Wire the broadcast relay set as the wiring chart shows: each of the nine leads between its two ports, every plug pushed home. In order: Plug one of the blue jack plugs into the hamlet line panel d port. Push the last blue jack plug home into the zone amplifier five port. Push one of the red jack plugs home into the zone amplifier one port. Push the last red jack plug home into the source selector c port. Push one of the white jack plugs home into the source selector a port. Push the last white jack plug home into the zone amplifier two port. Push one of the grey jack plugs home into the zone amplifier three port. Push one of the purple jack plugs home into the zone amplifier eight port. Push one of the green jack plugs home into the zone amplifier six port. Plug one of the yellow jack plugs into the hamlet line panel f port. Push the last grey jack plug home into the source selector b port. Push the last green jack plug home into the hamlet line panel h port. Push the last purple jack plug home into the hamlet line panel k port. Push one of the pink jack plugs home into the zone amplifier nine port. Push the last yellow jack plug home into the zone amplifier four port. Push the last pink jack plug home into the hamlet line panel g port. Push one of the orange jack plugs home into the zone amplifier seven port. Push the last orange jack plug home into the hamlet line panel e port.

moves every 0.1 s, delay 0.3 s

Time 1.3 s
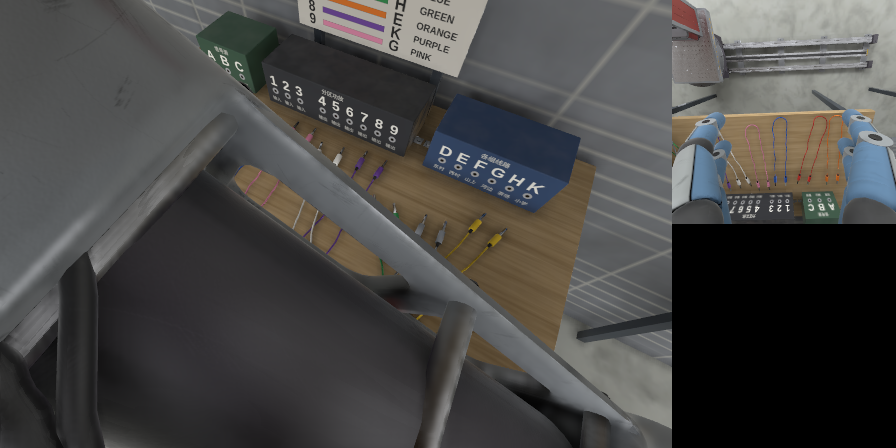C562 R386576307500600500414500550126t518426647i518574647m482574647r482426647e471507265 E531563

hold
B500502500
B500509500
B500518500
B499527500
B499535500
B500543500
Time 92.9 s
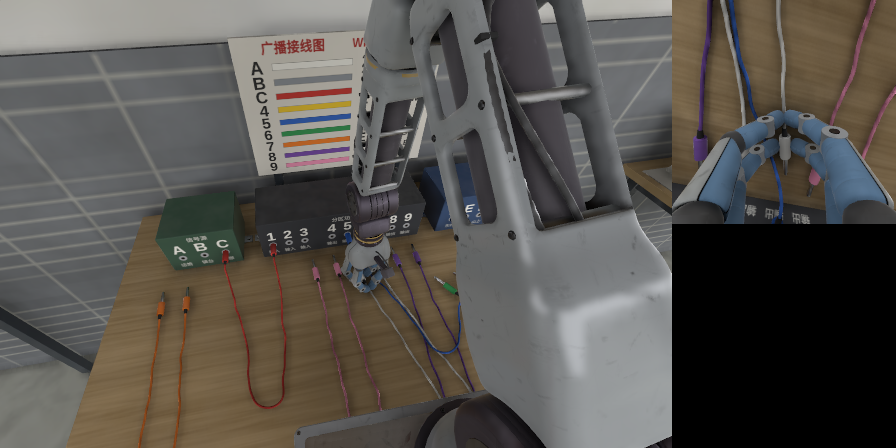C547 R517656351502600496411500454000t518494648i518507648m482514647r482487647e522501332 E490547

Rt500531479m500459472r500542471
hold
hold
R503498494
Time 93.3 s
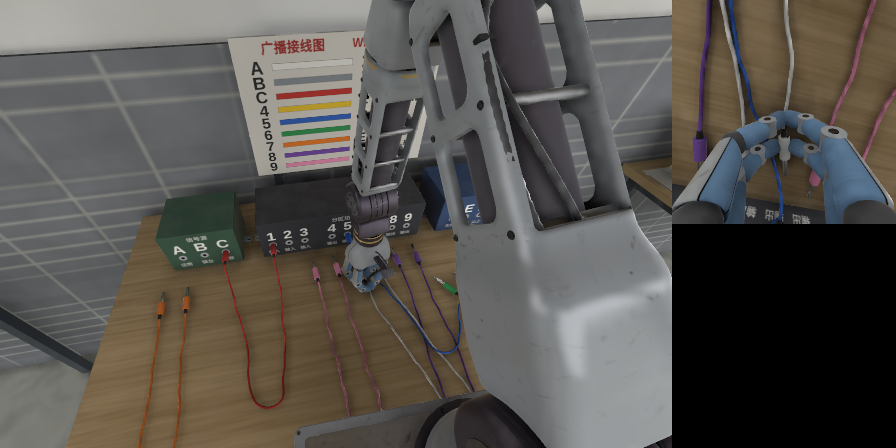C547 R517656351502600496411500455000t518497646i518505647m482511645r482489645e522501332 E490547

R505493489t500530479
R507492486
R506491488
R502483492
R496473497
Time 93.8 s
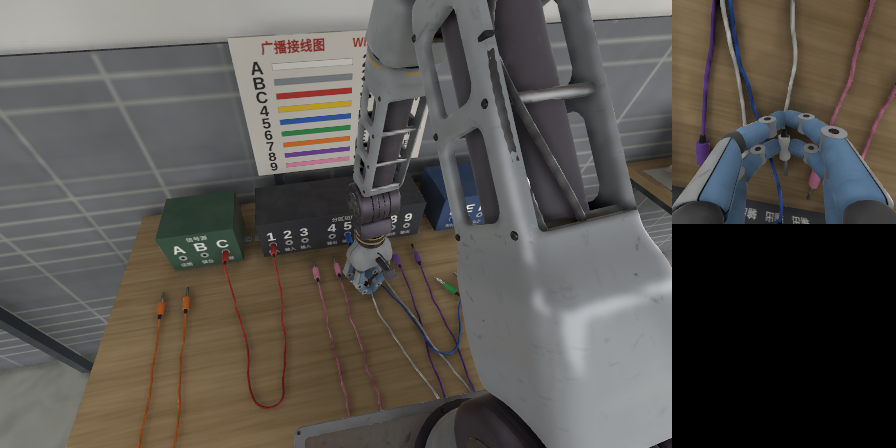C547 R518655349503600495411500454000t519497646i518506647m482511645r482489645e522500331 E490547

R487463498500501500500
R477459499
R462471498500502500500
R450488498499504500500
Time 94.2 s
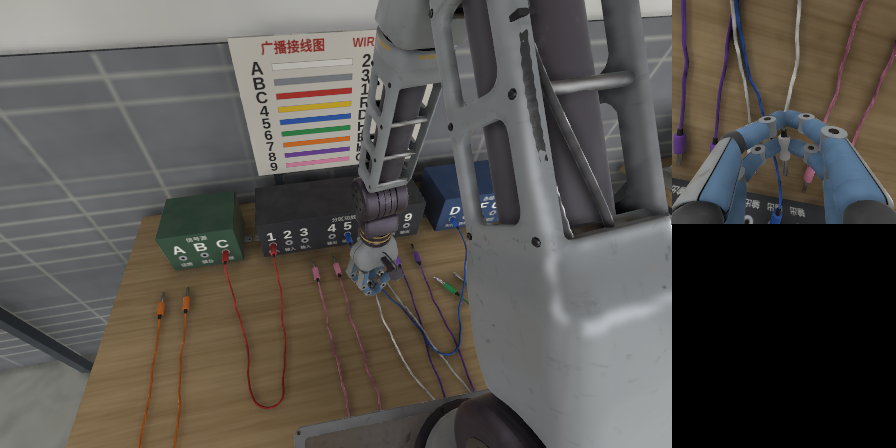C547 R519647345503600495411500454000t519497646i518506647m482511645r482489645e524493325 E490547

R444498497499505500500
R443500497500505500500
R443500497500504501500
R444500497499504501500
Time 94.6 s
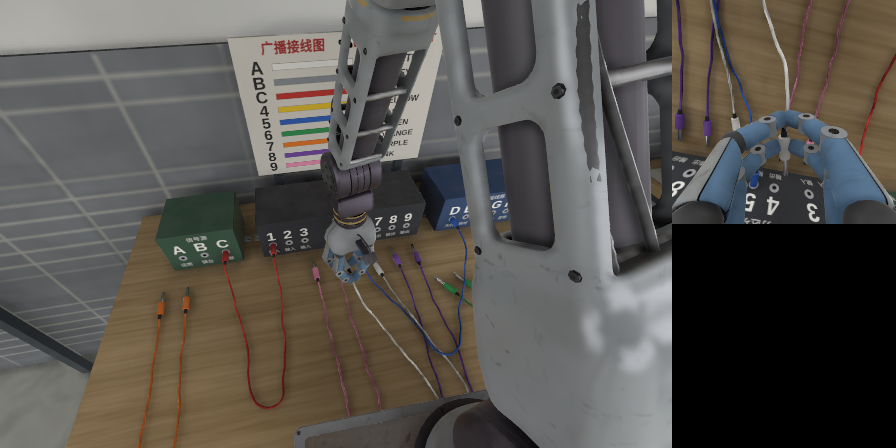C547 R504635344503600495409500458000t519497646i518506647m482511645r482489645e518486313 E490547

R444500498499505501500
R443500498500505501500
R444500497500504501500
R444500497500504500500
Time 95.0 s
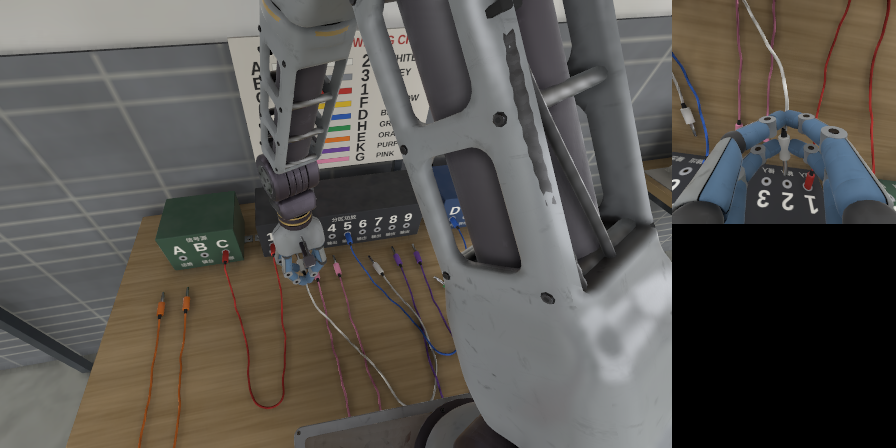C547 R480635343503600494407501464000t519497646i518506647m482511645r482489645e505489310 E490547

R444500497500505500500
R444500497500505501500
R444500497499504501500
R444500497499504501500
